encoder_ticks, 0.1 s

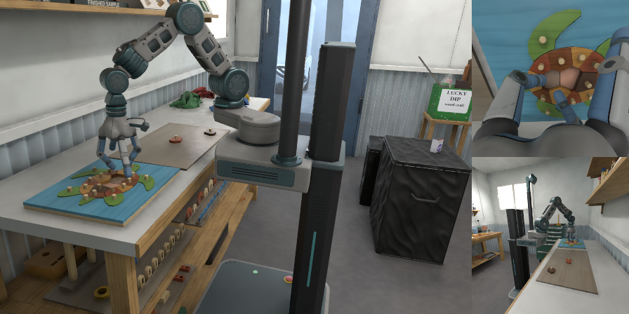R joints 32 -83 31 103 0 44 5, 457 220 873, 1 2 -100, 70 71 2, 26, tips 0 -23 157, 124 0 139, 0 22 157, -124 0 138. Torso joints 592. Base. Camera -183 1101 1309, 26 -89 -36, -96 -29 3
2418,1108,2403,3224,2046,2551,2105,26,0,-23,157,124,0,139,0,22,157,-124,0,138,592,0,0,2048

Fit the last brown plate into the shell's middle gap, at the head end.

2489,1089,2352,3310,2042,2521,2068,27,0,-23,158,124,0,138,0,23,158,-124,0,138,592,0,0,2048
